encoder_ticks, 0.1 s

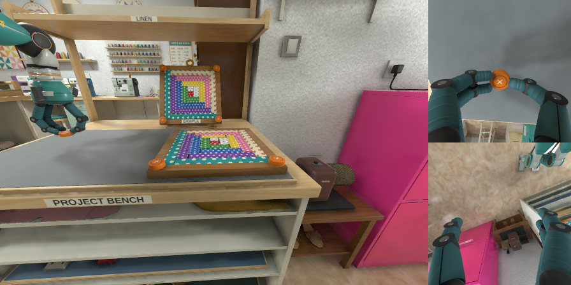R joints 97 126 -43 118 126 -108 -61, 294 -418 335, 0 0 -100, 0 100 0, 126, tips 0 -75 146, 12 74 147, -12 74 147. L joints 71 101 -66 83 -77 73 -69, 446 581 60, -2 3 -100, 35 -94 -3, 24, tips 0 23 130, 12 -19 131, -12 -19 131. Torso joints 410. Base. Head 18 22. Camera 188 28 196, 88 28 -37, 30 -95 0
3149,3476,1557,3392,3484,814,1353,126,0,-75,146,12,74,147,-12,74,147,2859,3198,1297,2990,1169,2881,1263,24,0,23,130,12,-19,131,-12,-19,131,410,0,0,2048,2249,2298

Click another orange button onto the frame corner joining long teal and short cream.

3148,3477,1555,3393,3483,816,1352,126,0,-75,146,12,74,147,-12,74,147,2934,3117,1286,2984,1123,2924,1347,10,0,18,127,12,-15,129,-12,-15,129,410,0,0,2048,2249,2298
